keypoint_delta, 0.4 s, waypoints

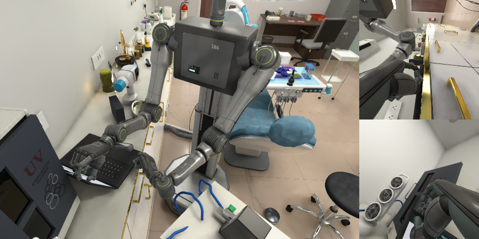R -321 656 426, -29 51 -81, -17 -86 -49, 28, tips 19 24 128, 20 87 129, 7 52 88, -12 48 78, -25 46 71. L -190 861 648, -80 55 24, -2 39 -92, 0, tips 39 -93 112, 35 -131 144, 6 -48 76, -12 -45 70, -26 -44 65. Camera 868, 2 64 77, 100 -4 0

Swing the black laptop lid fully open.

R518476541502509505498489494t502492508i498505505m500499500r500500501l501500500 L500476495501501494501503495t500500500i511505502m500500500r500500501l500500500
